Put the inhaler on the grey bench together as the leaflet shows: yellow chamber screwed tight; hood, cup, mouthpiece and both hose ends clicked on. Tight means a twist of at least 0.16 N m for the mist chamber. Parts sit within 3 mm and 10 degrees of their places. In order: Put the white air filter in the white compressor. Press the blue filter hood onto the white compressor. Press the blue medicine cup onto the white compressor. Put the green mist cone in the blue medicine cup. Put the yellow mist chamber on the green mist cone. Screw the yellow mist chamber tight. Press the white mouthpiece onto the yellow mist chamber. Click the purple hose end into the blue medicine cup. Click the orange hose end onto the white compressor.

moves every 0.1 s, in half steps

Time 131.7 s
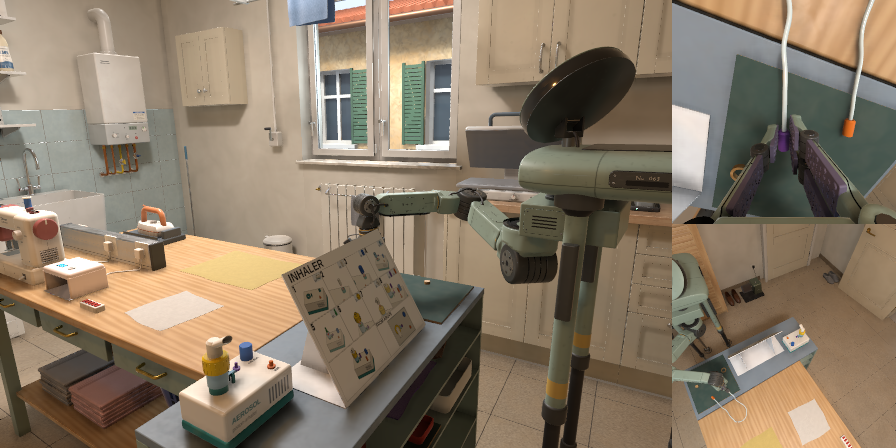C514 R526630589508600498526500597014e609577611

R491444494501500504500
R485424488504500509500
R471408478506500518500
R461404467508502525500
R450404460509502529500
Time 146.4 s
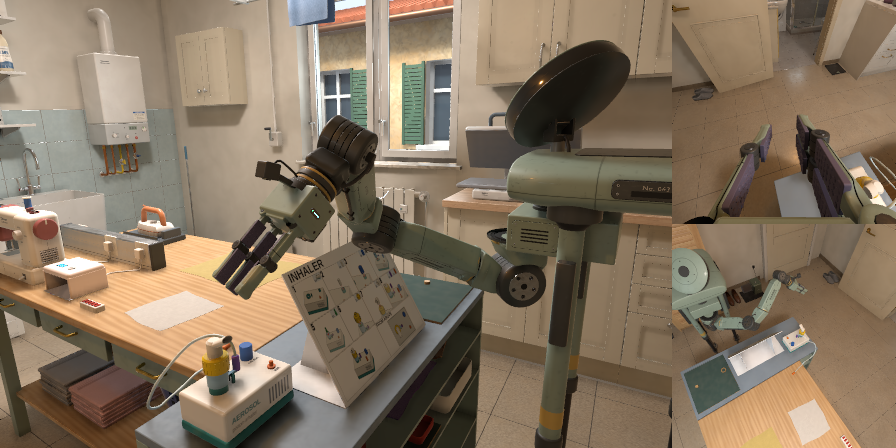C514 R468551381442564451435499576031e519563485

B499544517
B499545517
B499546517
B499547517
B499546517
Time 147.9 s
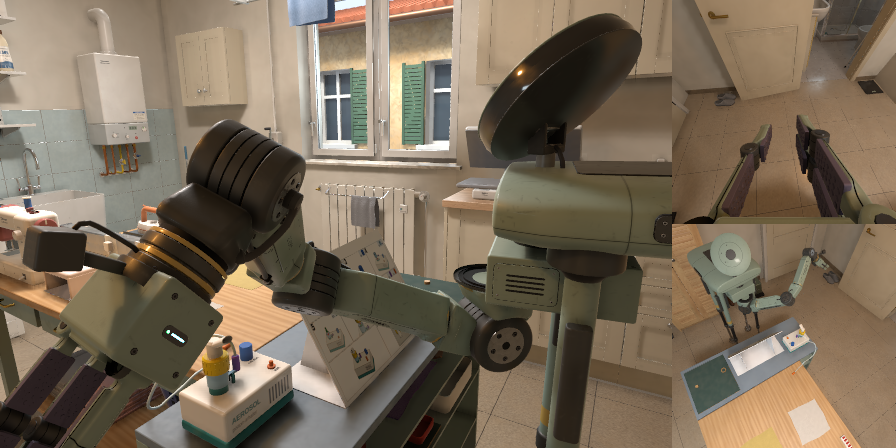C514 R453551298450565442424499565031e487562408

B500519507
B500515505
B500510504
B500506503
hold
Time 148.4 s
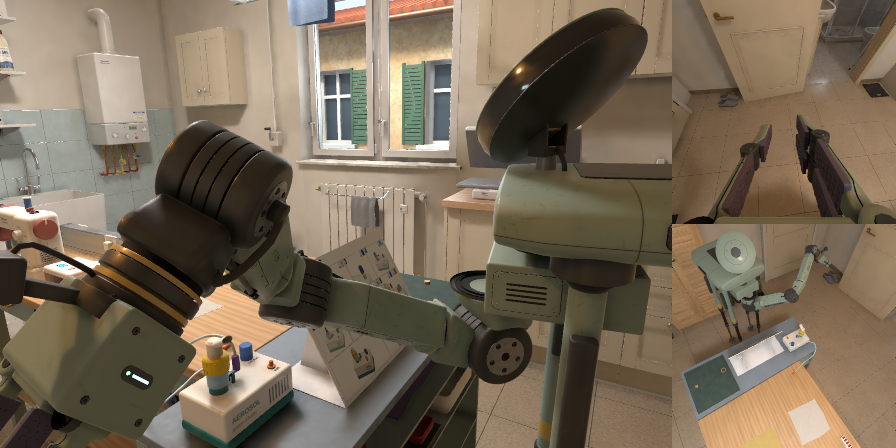C514 R452551288451565441422499563031e484563399

hold
hold
R502498501
R505496503501496496500
R512488509500488492500
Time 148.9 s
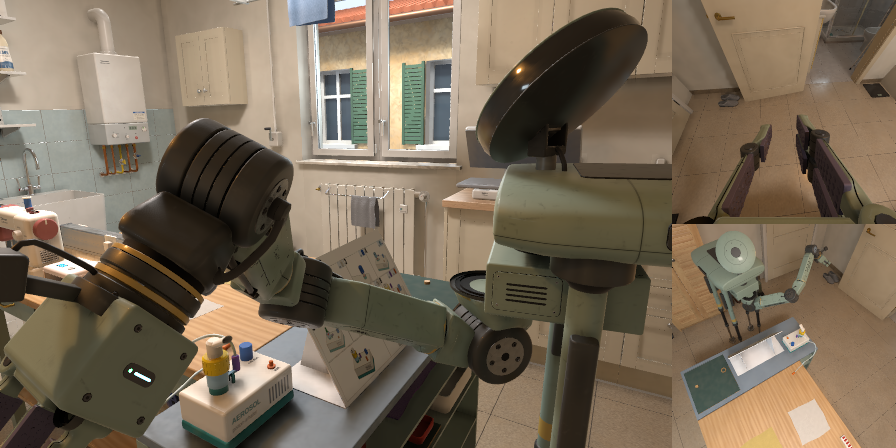C514 R453551288453565441422500562031e484562399

R520478518499482487500
R529468524496474484500
R537454532492464481500
R545440543491456481500
R553424559485446479500
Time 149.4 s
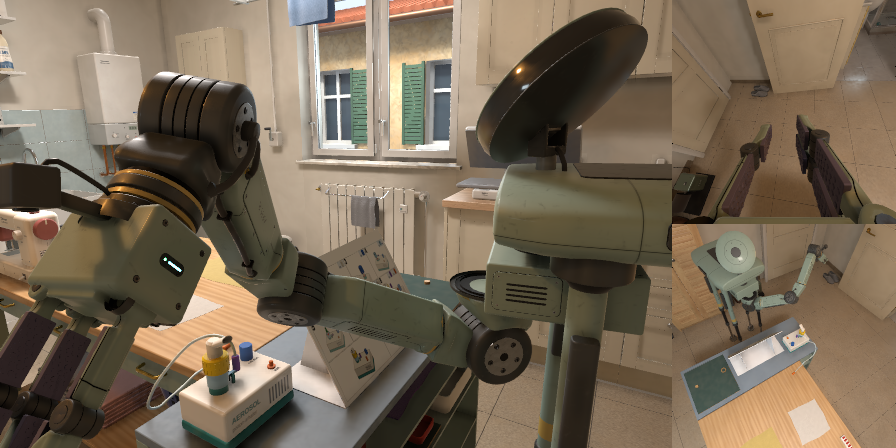C514 R461541296479567428409514539031e483563404

R561408574478438482500
R563390597467430485500
R565374623457424491500
R559366652445420498500
R555362684433418503500e489514541
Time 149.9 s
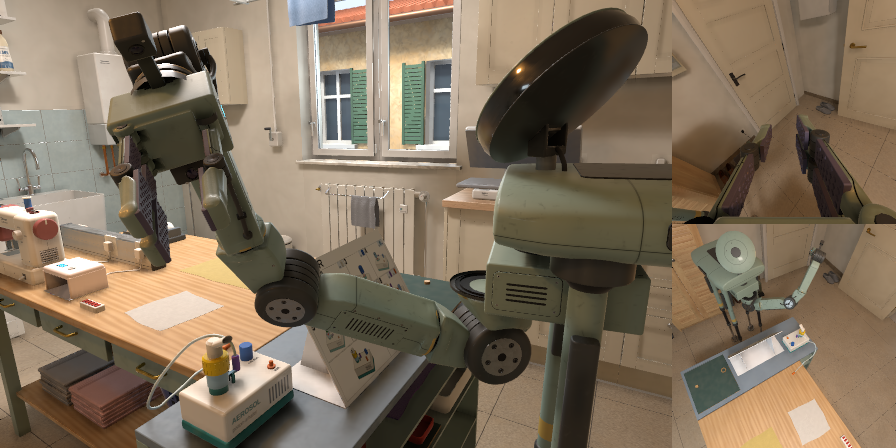C514 R477511324535540416407524472031e480566412

R544370710421422508500e489516543
R534380741412426514500e491518543
R520402762402432518500e490518539
R509428780395438520500e492520539
R498462783393446522500e494520538
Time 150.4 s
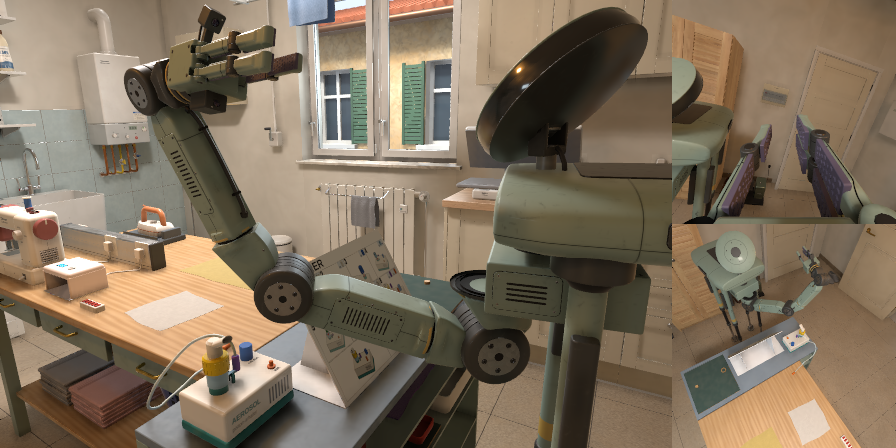C514 R484484385581490442442467426031e477570424

R492494775394454520500e493522533
R486520751400462517500e494520530
R482542733403466516500e494518530
R482556704412472514500
R484562665425478511500
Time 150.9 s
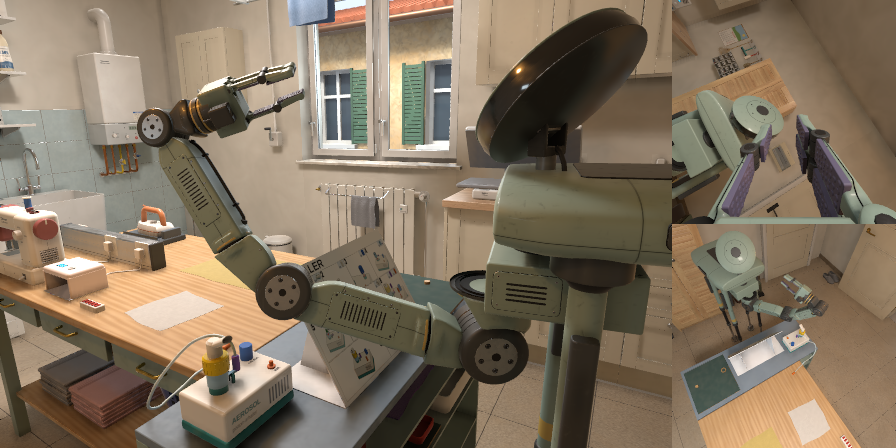C514 R481488443595473485469412464031e476575433

R484558632438482509500
R487548596455486507500
R490534561470490505500e499504510
R495516528484494504500
R498506508
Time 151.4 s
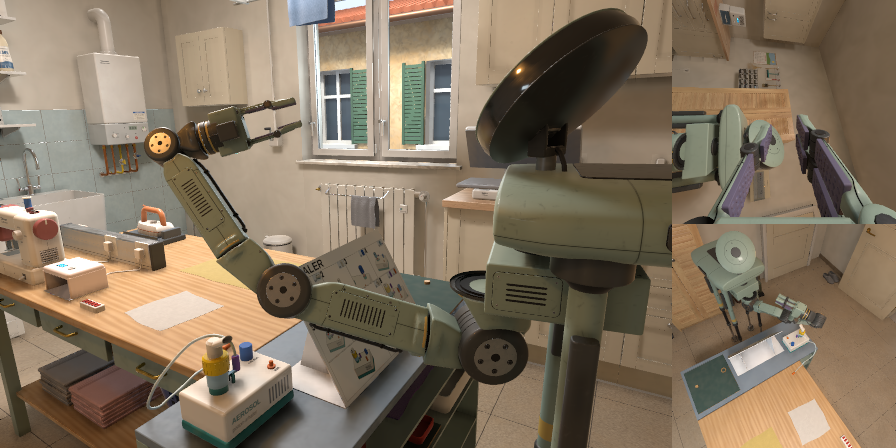C514 R477500471597476507476403502031e476577435

hold
hold
hold
R501500502498500499500
R504504516492498500500
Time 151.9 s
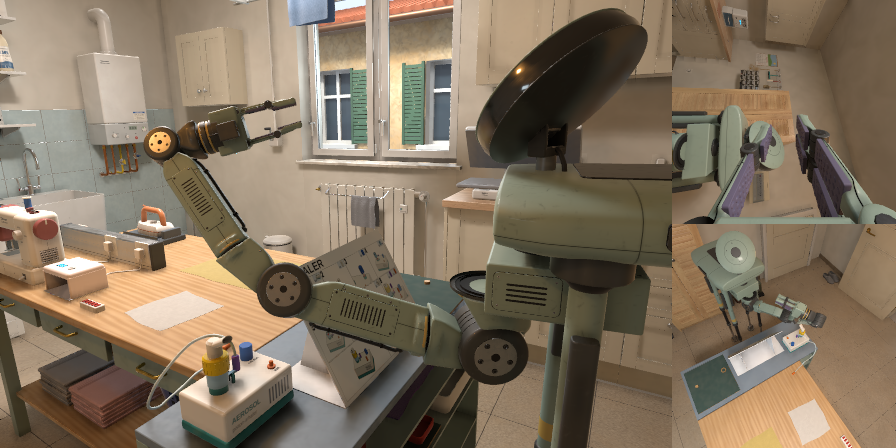C514 R478500471597477508477403503031e476577435

R506512541479494503500
R508526570463488507500
R511542598450480510500
R510562620437474510500
R503588637425468511500
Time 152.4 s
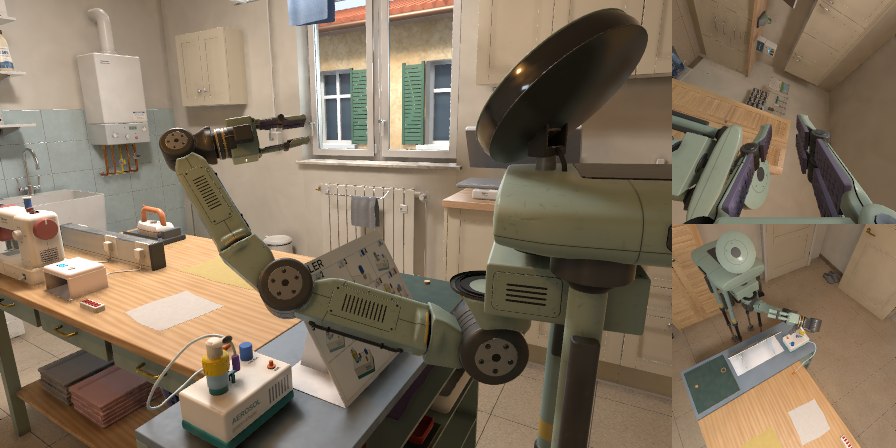C514 R480511494595491530479411540031e476576435

R491618646412460512500e501498498
R477648645405452514500
R456678635400446517500
R438700610402442520500
R419720582401436522500
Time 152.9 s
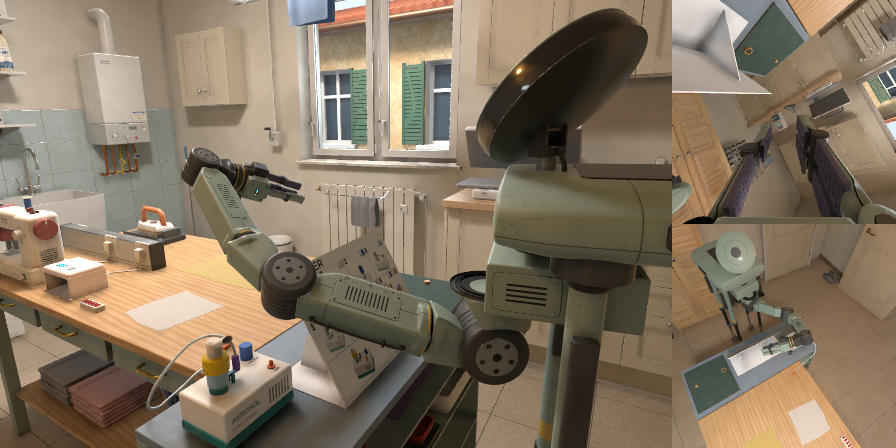C514 R470554527573541555458463583031e476574435

R402726544407432525500e498498485
R390720508412432527500
R384704476420436529500
R385684449427440533500
R390660432436446533500
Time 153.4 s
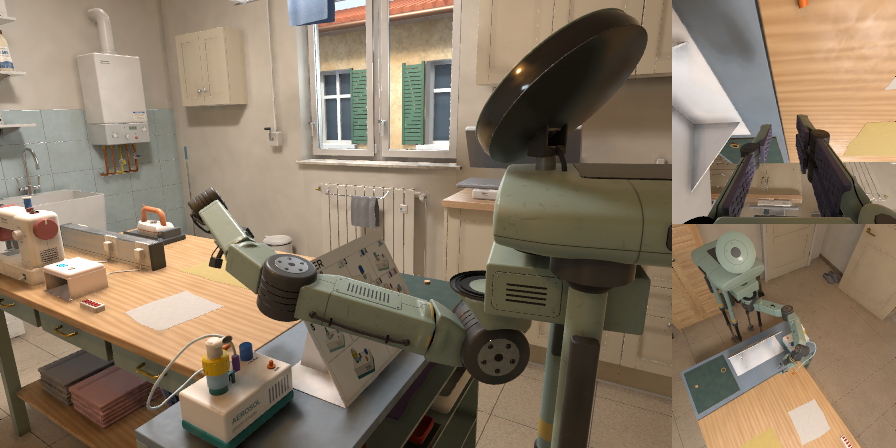C514 R445602526535585539423502563031e476573432

R400632422446452531500
R413604423455460530500
R431576432465470524500
R450552448475480518500
R468530465484488514500
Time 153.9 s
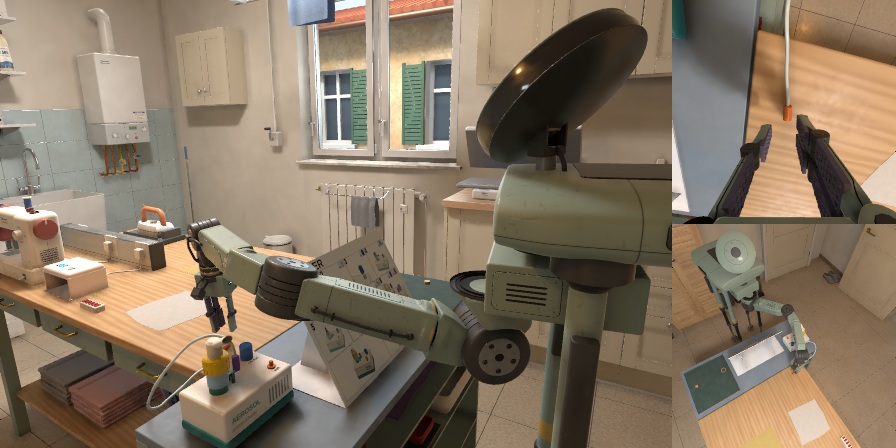C514 R424628507505599510406501533031e476573430

R486512484492494508500
R497502495
hold
hold
R500510500500502500500
R500522500502506501500
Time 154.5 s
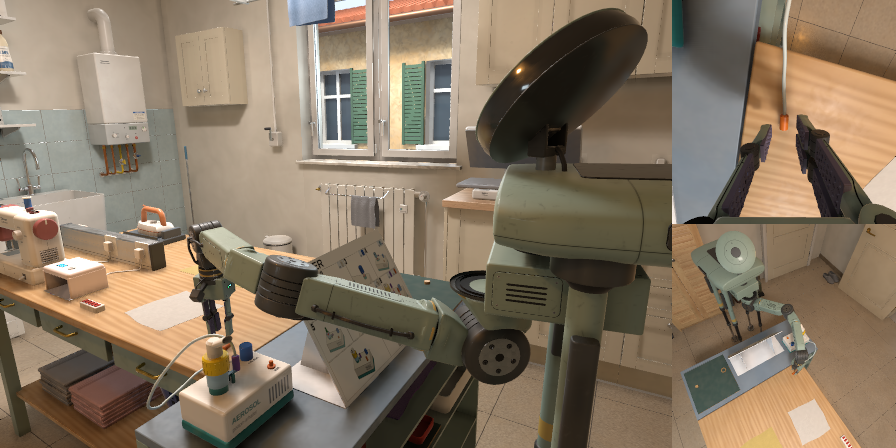C514 R423629506503600508405500532031e476572430

R499534498502506499500
R499536498500506500500
R499538498
R500536500
R500528500
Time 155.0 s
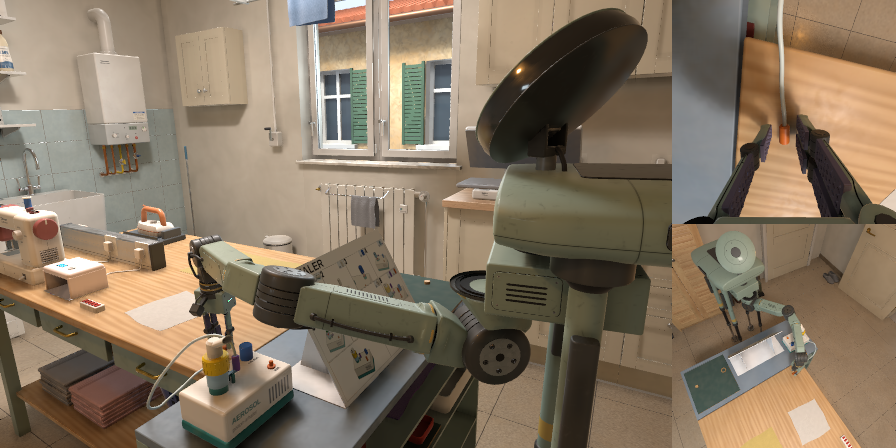C514 R423638506503600508407500536031e475577429

R500520500
R500510500
hold
hold
R500500500501500498469
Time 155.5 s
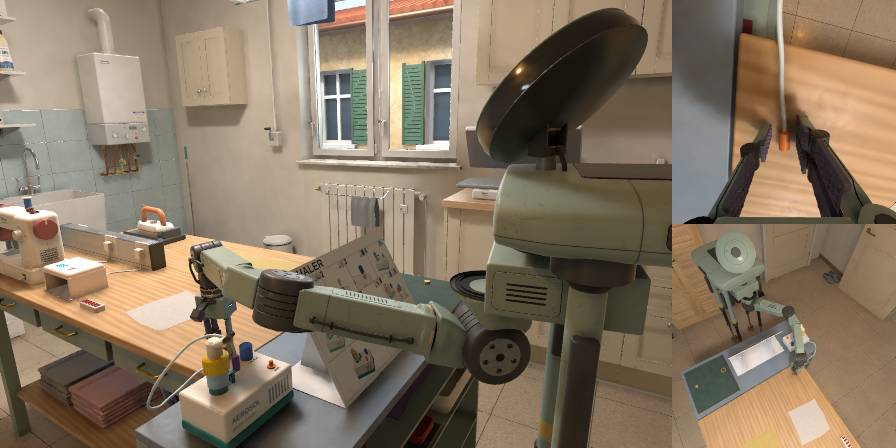C514 R423641506503600508407500536031e475578428

hold
hold
hold
hold
hold
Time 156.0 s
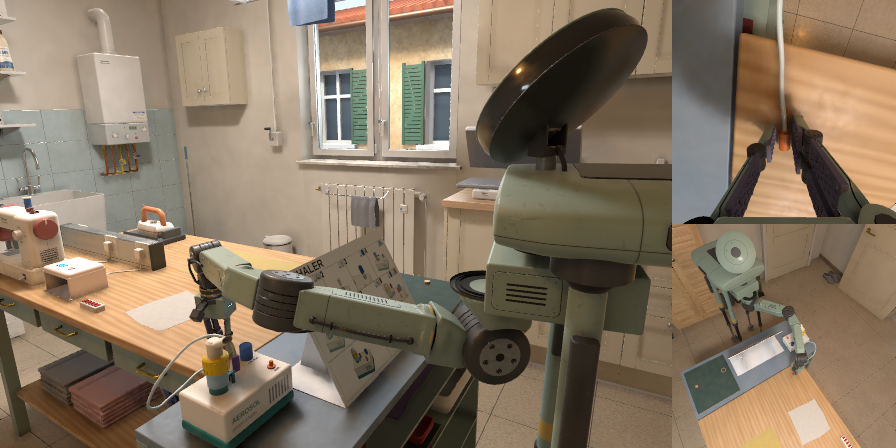C514 R423641506504600508407501536016e475578428

hold
hold
hold
hold
R500496500
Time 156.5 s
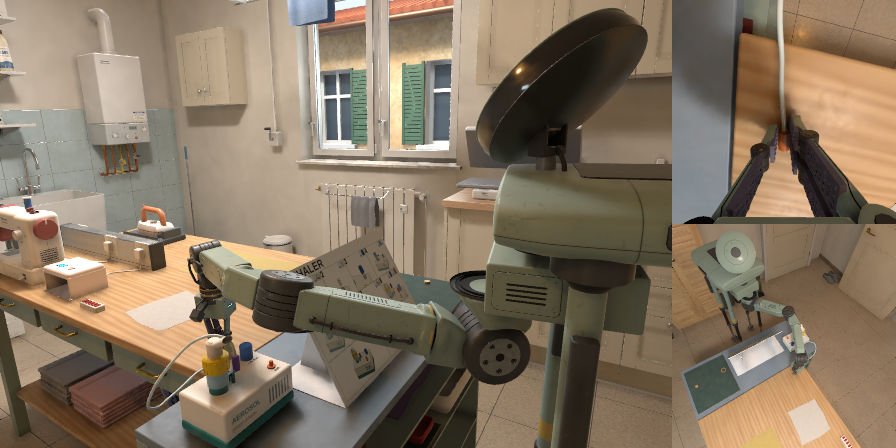C514 R423641506504600508407501536014e475578428

R500488500
R500476500
R500468500
R500468500
R500478500
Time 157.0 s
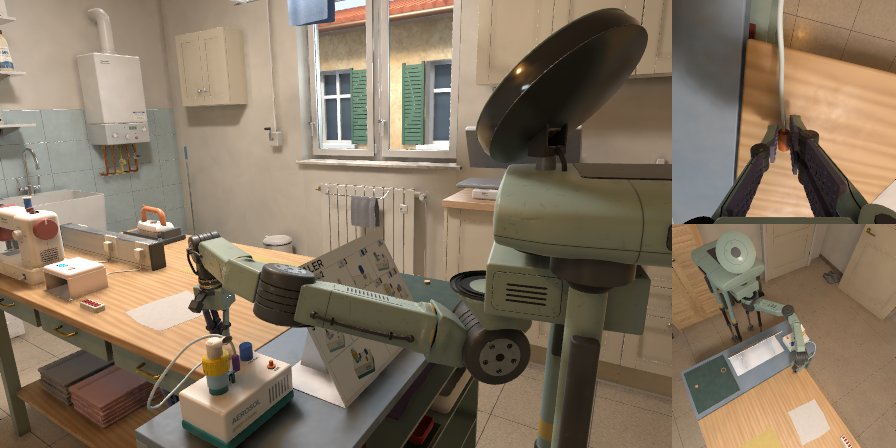C514 R423635506504600508407500536014e476575429

R500488500
hold
hold
hold
hold
hold
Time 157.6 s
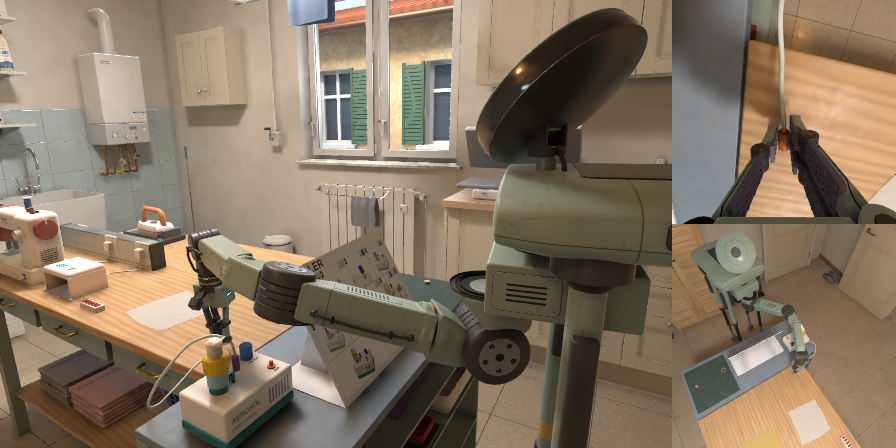C514 R423634506504600508407501536014e476575429

R501488498501502502500
R502476492502506507500
R506460483505514512500
R509452475506520516500
R510446470507526520500e513468435
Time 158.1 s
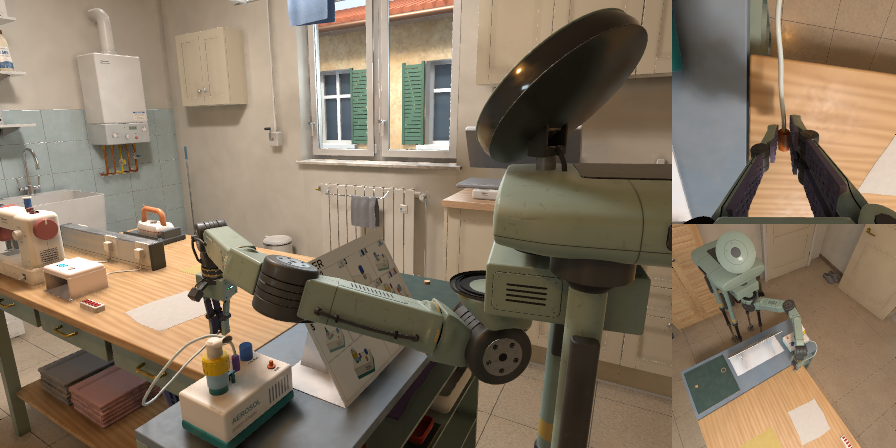C514 R424625502495599512412490546014e477569421

R512444468507528522500e512482429
R513446466504530524500e512492429
R511446466504530526500e517490428
R513450466502528525500e513502435
R513448466502528525500e514506438
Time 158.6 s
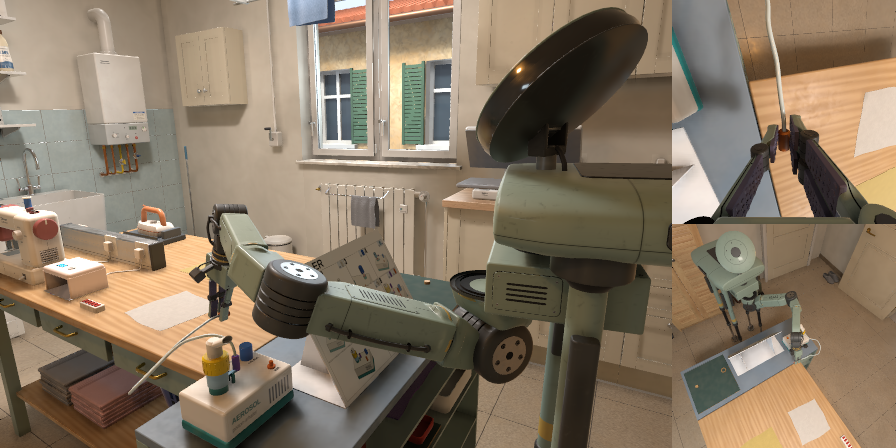C514 R428611493476595519431470566014e481566403

R511450466500528525500
R511450466499528527500
R513450466499528529500e521504443
R514450464499528529500e517520442
R514452464497528526500
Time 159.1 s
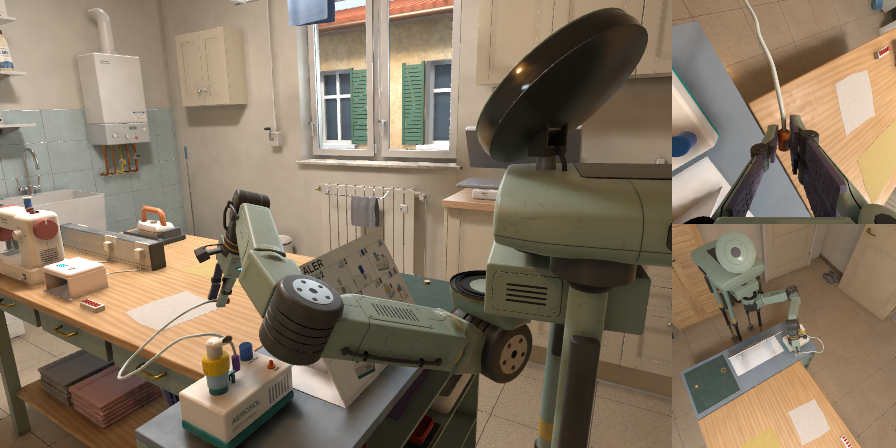C514 R431598484459587527460457581014e487567388

R516452463495528528500
R517454465495526528500
R518456463497526528500
R520458464497526528500
R522458462495526528500
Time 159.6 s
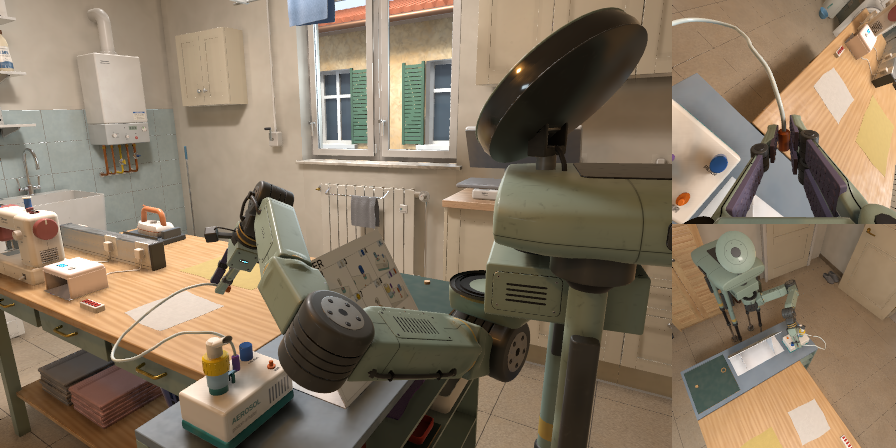C514 R436586475445576535492454588014e495568373

R525460461494526530500
R527462460494526530500
R529466460497526528500
R535470460497526526500e550530443
R542478457499528527500e557542439
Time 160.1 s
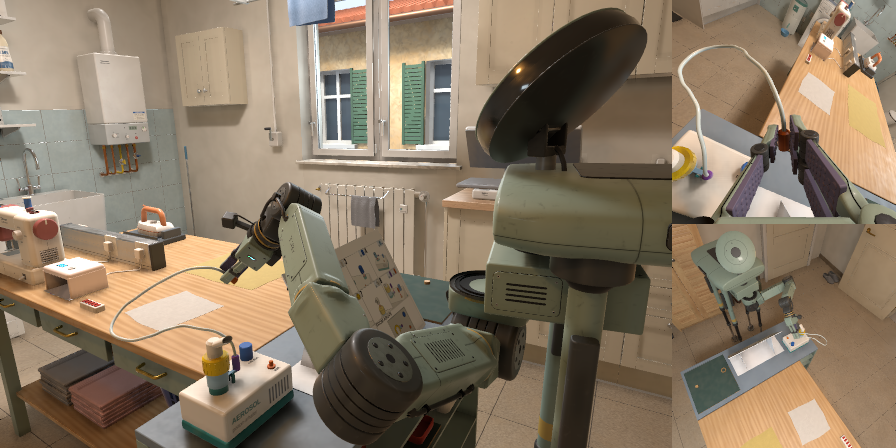C514 R444577464437562546524459588014e507574358

R547484456500530525500e557560439
R544492458500532523500
R543496462502532523500
R537498470504532524500
R533502476505532522500
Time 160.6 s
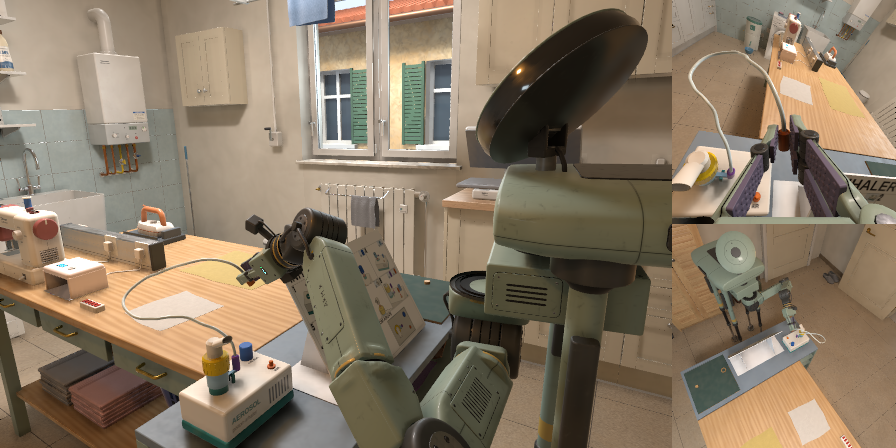C514 R455575455440547564556467576014e520593345

R528506480503532521500
R523506483505532522500
R518508486507532522500
R515512490508532525500
R512514493508528525500
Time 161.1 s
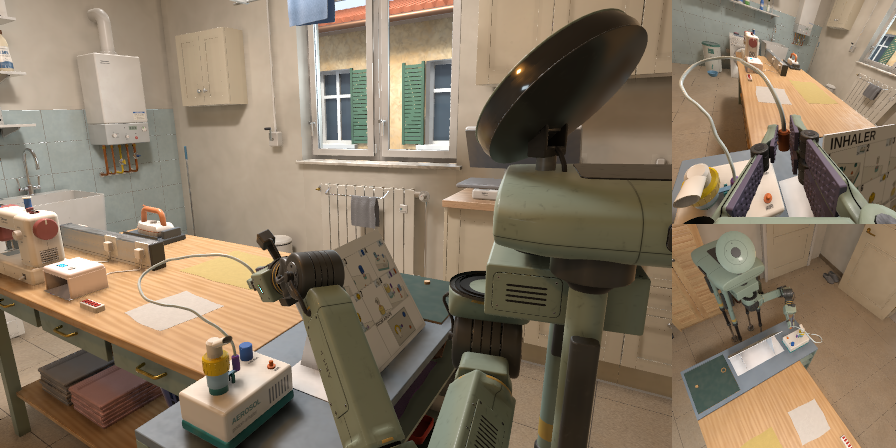C514 R461578451452532582580478555014e525618345

R512520495508528525500
R512532495510526525500
R509548496511524528500
R509572496512522526500
R507594496510518523500
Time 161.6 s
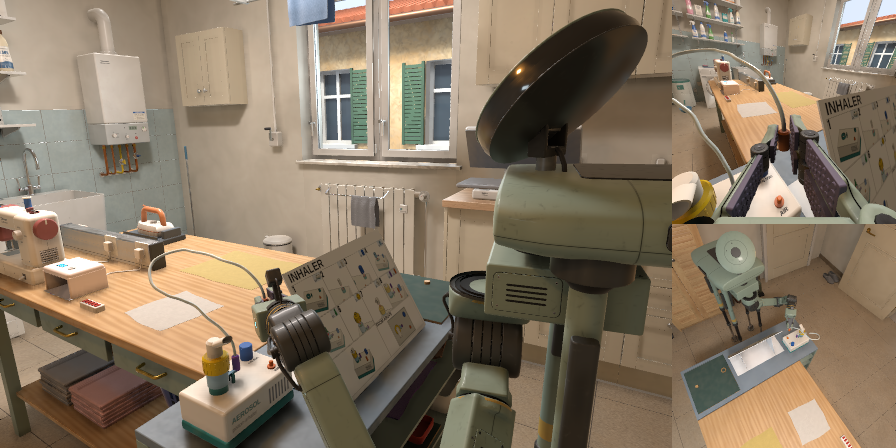C514 R463588450464515592593493537014e531647356

R505602497508512517500
R504596499504506509500
R502582501499504504500
R500564500498502501500
R500544500
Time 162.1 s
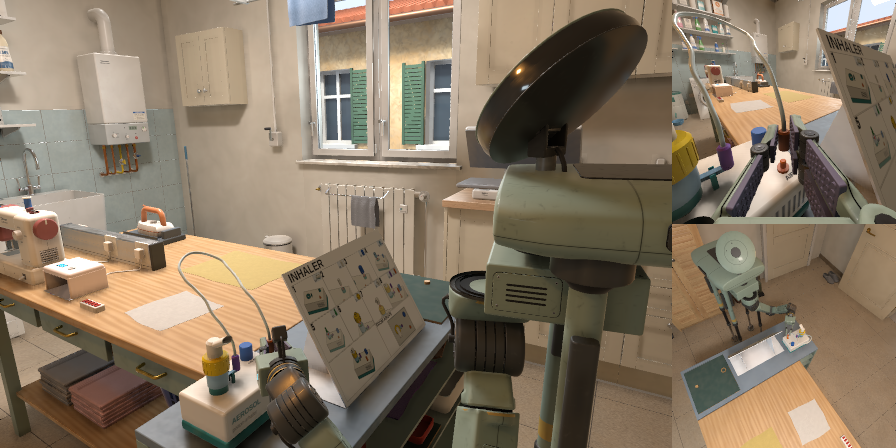C514 R464611449469508595595500531014e544670374

R500526500
R500512500
hold
hold
hold
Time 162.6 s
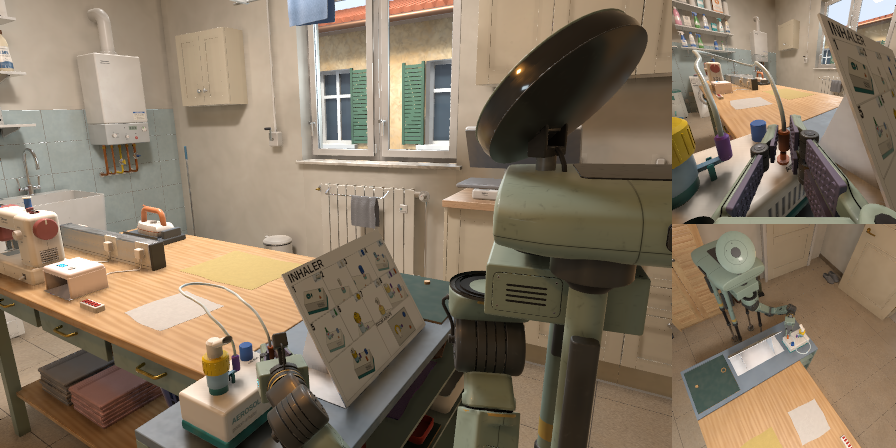C514 R464614449469509595595500531014e545672376

hold
hold
hold
hold
hold
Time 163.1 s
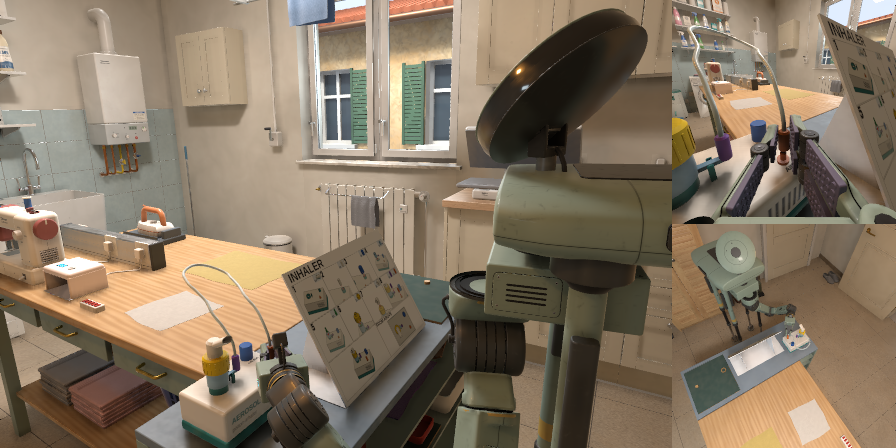C514 R464614449469509595595500531014e545672376

hold
hold
hold
hold
hold
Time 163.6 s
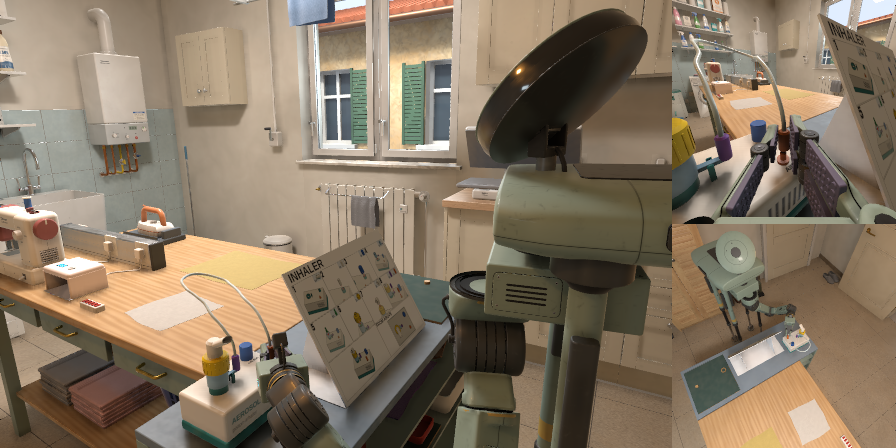C514 R464614449469509595595500531014e545672376

hold
hold
R500504500
R498508499499500502500
R499510498
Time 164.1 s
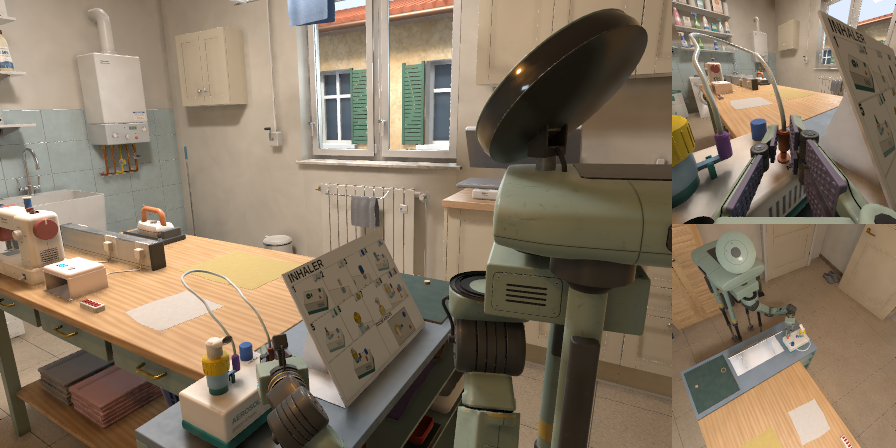C514 R464615449469509595595501531014e546673377

R501510498
R500512500
R499512502
R500514500
R500516500
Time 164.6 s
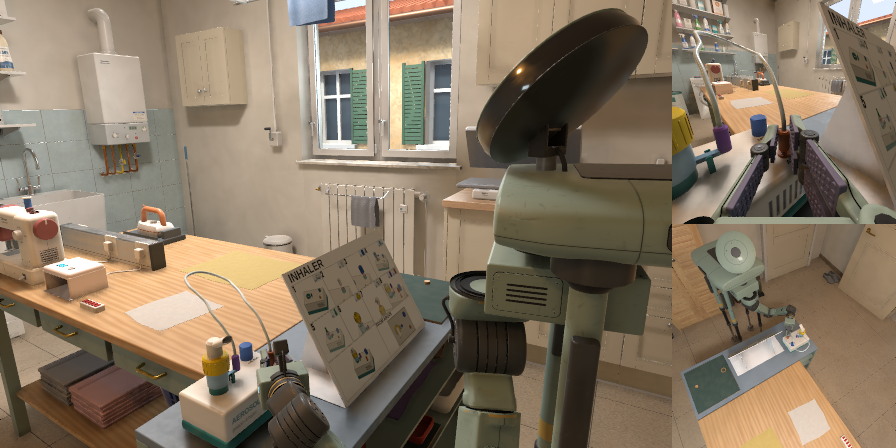C514 R464617449469507595595501531014e547675379

R500518500
R500520500
R500520500
R500512500
R500508500
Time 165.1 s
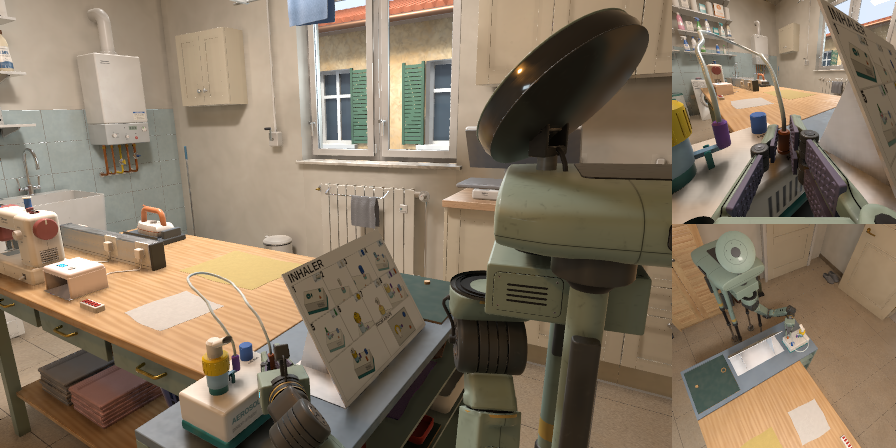C514 R464618449469506595595501531014e549677382

R500502500
R500498500
R500496500
hold
hold
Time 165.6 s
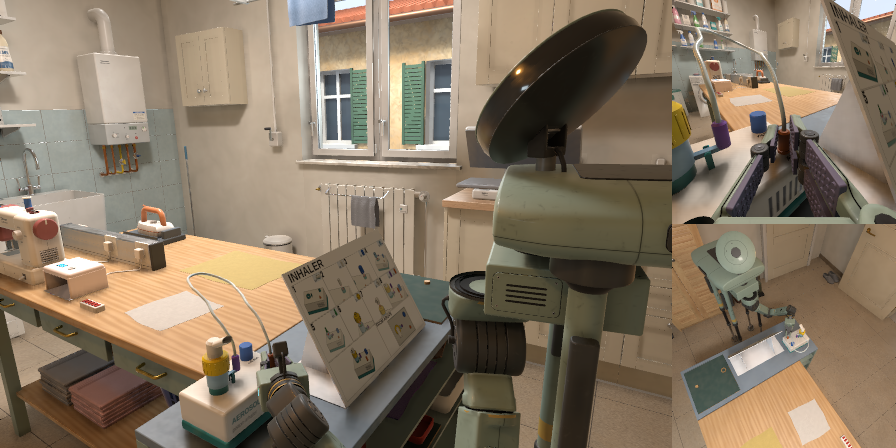C514 R464618449469509595595500531014e547675379

R500500500500500500500
hold
hold
hold
R500500500500500500511
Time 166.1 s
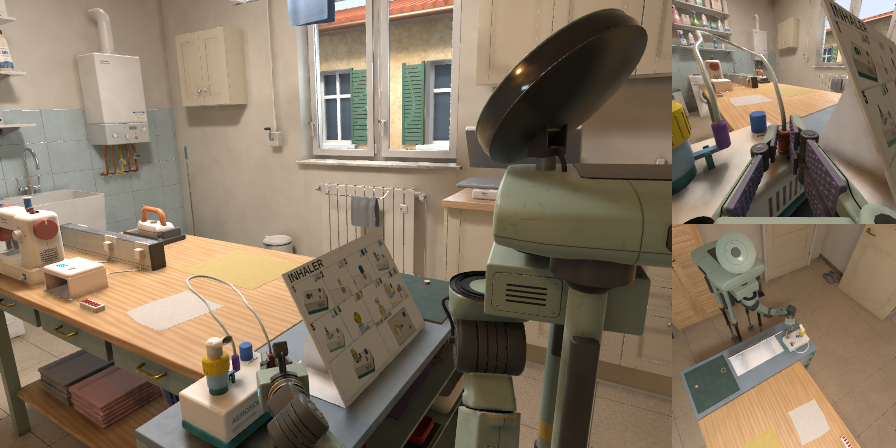C514 R464618449469509595595500531014e547675379

hold
hold
hold
R501500498
R503498488502500501500
